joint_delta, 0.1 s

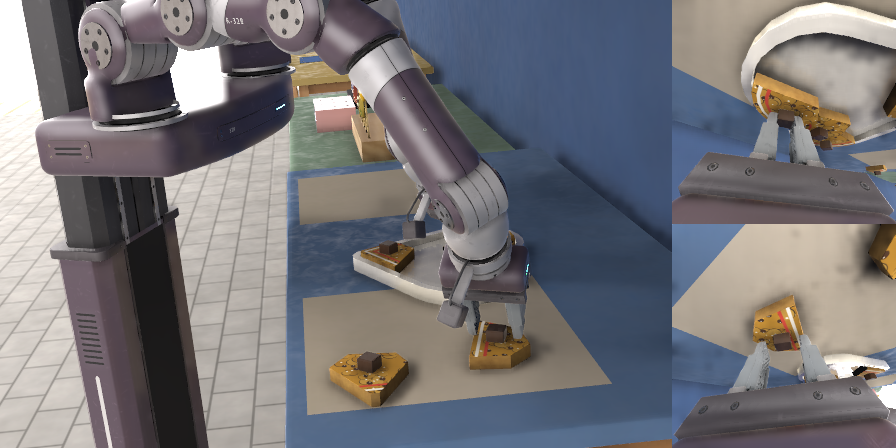R joints 17 76 4 64 -143 -52 47, 548 -225 41, 0 50 -87, -100 1 0, 44. L joints -39 69 3 81 128 -43 -42, 490 -5 58, 30 44 -85, -83 56 0, 21. Torso joints 817. Base. Camera 744 -1195 498, -36 88 -31, 93 35 -9

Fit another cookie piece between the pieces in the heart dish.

R499507501495504501497475 L501509501493497502504498 B500500500
